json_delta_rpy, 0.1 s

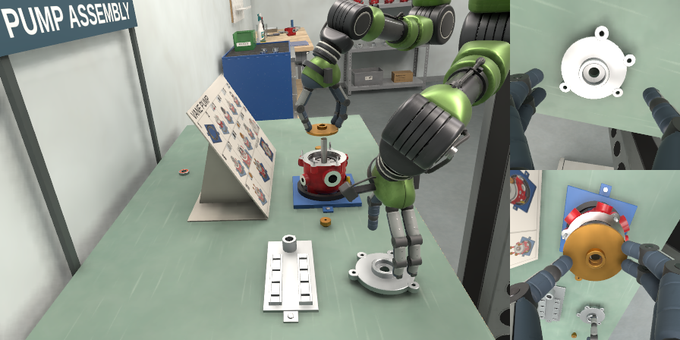R 351 51 1033, 0 0 -100, -90 -44 0, 55, tips 0 -34 145, 12 38 147, -12 38 147. L 236 376 922, 0 -1 -100, 29 -96 1, 112, tips 0 65 145, 12 -64 146, -12 -64 147. Base. Camera 328 933 1319, 20 -89 -41, -98 -18 -9

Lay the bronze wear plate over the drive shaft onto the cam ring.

{"right": {"grip": 0.32}}
